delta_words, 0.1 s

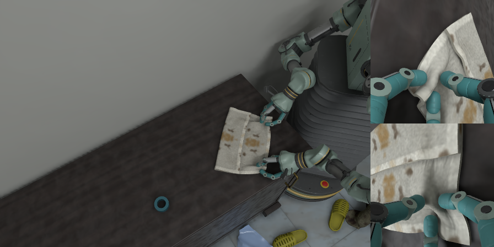R 269 1068 647, -60 72 -36, 61 70 37, 21, tips 0 -19 147, 17 7 146, -16 7 146. L 226 1069 426, -78 61 12, -60 -79 10, 20, tips 0 19 146, 16 -6 146, -15 -7 145. Camera 1908, -7 85 52, 100 9 0

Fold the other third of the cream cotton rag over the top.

R down 4 near 2 tipaway 0 close 8t500505500i495500500m503500500 L right 3 down 4 away 4 tipaway 0 close 6t500496500i496499500m502500501
